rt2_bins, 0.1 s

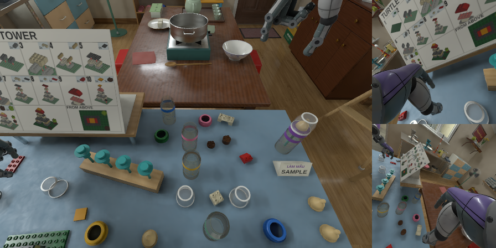R 486 -196 1157, 0 0 -100, 63 78 0, 47, tips 15 4 125, 15 89 126, 6 44 74, -10 40 66. L 352 480 888, 0 0 -100, -94 -34 0, 26, tips 14 -18 124, 15 -75 125, 7 -44 74, -10 -40 66. Base. Head 0 52. Camera 159 0 1313, 61 0 -79, 0 -100 0

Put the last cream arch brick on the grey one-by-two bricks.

0 132 129 118 128 128 130 122 128 125 128 128 130 128 128 128 128 128 128 128 128 128 128 128 128 128 185 128 128 128 128 128 128 128 128 128 128 128 128 128 128 128 128 128
